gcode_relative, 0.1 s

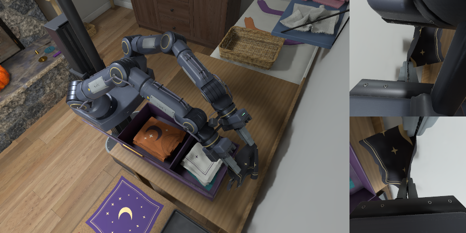R 816 -157 231, 80 -14 -58, 58 0 81, 3. L 817 -48 254, 79 -23 -57, -59 0 -81, 2. Base. Camera 842 -447 936, -39 43 -82, 83 55 -10

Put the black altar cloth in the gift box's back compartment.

T1 G91 G1 X0.5 Y0.2 Z-5.5 A-0.1 B-0.7 C-0.2 S1.2
T2 G91 G1 X0.9 Y0.1 Z-5.7 A0.0 B-0.6 C-0.3 S2.0
